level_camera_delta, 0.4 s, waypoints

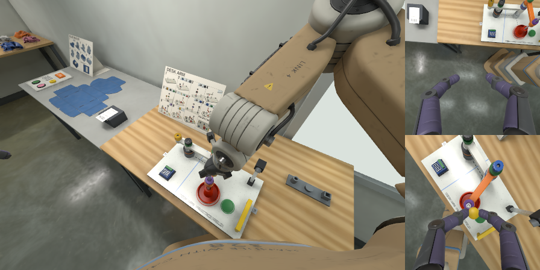R 39 449 232, -10 96 28, 94 -1 35, 15, tips 0 -14 145, 0 18 146. L -422 241 177, 13 95 27, 89 0 -45, 50, tips 0 34 146, 0 -33 147. Base. Head -13 49. Camera 1499, 0 75 66, 100 0 0

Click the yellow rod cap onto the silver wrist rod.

R485516505500500500485t500526486i500458474 L500500500500500500499t500501500i500500500 B500500500
